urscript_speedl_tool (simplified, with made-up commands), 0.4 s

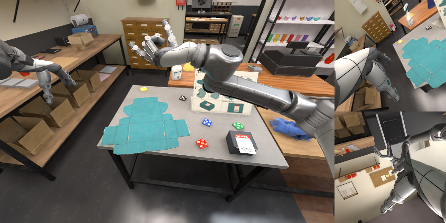R -53 98 443, -61 -47 64, -79 34 -50, 74, tips 9 -10 133, 17 112 134, 6 47 81, -11 44 71. L -400 281 418, 0 100 0, -5 0 -100, 104, tips 9 10 133, 25 -112 135, 6 -113 135, -11 -113 131. Base. Head 3 42. Camera 663, 0 68 74, 100 0 0

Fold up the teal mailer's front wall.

right: speedl(in_tool([0.419, -0.122, -0.169, 1.19, 1.99, 1.77]), a=5)
right: rq_move(74)
right: set_thumb([0.000, 0.000, 0.000])
right: set_index([0.000, 0.000, 0.000])
right: set_middle([0.000, 0.000, 0.000])
right: set_ring([0.000, 0.000, 0.000])
left: speedl(in_tool([0.000, -0.002, 0.001, 0.00, 0.00, 0.00]), a=5)
left: rq_move(0)
left: set_thumb([0.000, 0.000, 0.000])
left: set_index([0.000, 0.000, 0.000])
left: set_middle([0.000, 0.000, 0.000])
left: set_ring([0.000, 0.000, 0.000])
set_base([0.000, 0.000, 0.000])
set_head([0.00, 0.00])
